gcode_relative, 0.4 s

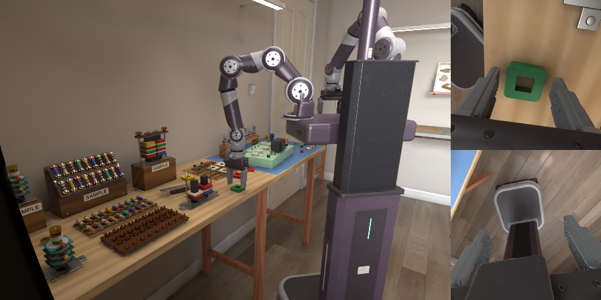R 335 -102 303, 0 0 -100, 0 -100 0, 94. L 127 423 35, 0 0 -100, 75 66 0, 64. Base. Camera -1019 647 498, 96 -15 -26, -15 -99 0

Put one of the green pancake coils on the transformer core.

T2 G91 G1 X-0.2 Y0.3 Z-5.3 A-0.1 B0.0 C-0.5 S64.2
